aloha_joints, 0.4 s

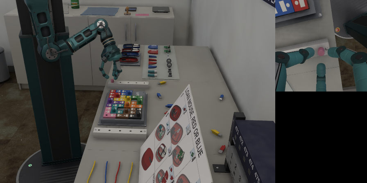R joints -104 -2 117 -38 -99 -118, 75 301 63, 0 0 -100, -86 -51 0, 30, tips 0 -23 152, 20 12 152, -20 12 153. Torso joints 724. Base. Camera 1399 95 687, -85 22 -47, 24 97 0
[-1.810, -0.040, 2.042, -0.669, -1.724, -2.067, 0.20, 0.000, -0.023, 0.152, 0.020, 0.012, 0.152, -0.020, 0.012, 0.153, 0.724, 0.000, 0.000, 0.000]

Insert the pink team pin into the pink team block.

[-1.811, -0.059, 1.992, -0.664, -1.671, -2.024, 0.12, 0.000, -0.017, 0.152, 0.014, 0.008, 0.152, -0.013, 0.007, 0.153, 0.724, 0.000, 0.000, 0.000]
